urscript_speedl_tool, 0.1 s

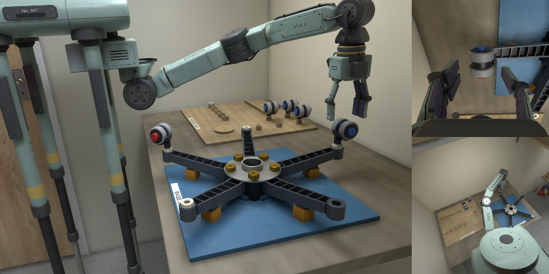R 356 239 772, 2 100 0, -98 1 -20, 72. Base. Camera 419, -2 35 94, 100 6 0

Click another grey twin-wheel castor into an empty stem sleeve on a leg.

speedl(in_tool([-0.186, -0.035, -0.034, -0.04, 0.00, 0.73]), a=5)
rq_move(102)
set_base([0.000, 0.000, 0.00])
